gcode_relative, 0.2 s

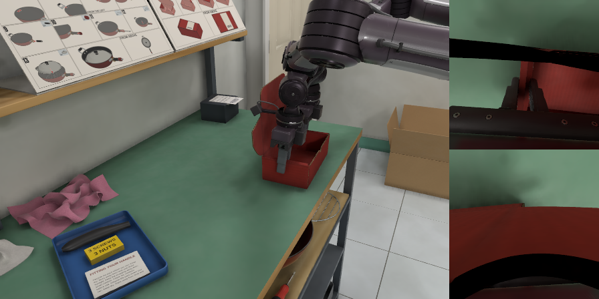R 542 -106 44, 8 -1 -100, 6 -100 2, 9. L 519 100 51, 8 6 -100, 7 -100 -5, 16. Base. Camera 207 863 512, 49 -75 -44, -85 -52 -5

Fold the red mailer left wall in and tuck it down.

T1 G91 G1 X-0.1 Y0.8 Z0.1 A0.0 B0.0 C0.0 S0.0
T2 G91 G1 X0.3 Y0.9 Z0.4 A-4.0 B-0.3 C0.0 S7.8
